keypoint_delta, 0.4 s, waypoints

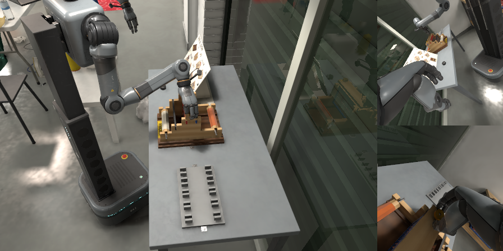R 15 895 1000, 0 100 0, 31 0 -95, 31, tips 16 24 123, 26 71 124, 6 70 124, -13 40 63. L -383 858 1812, 12 99 -2, -49 7 87, 52, tips 17 -12 124, 27 -81 125, 6 -81 125, -13 -40 66. Base. Camera 1105, 0 70 71, 100 0 0

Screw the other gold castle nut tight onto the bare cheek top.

R500499500483501494517500502t501497501i500501500m500502500r500500503 L500500500503500496498501504t500500500i500500500m500500500r500500499 B500500500
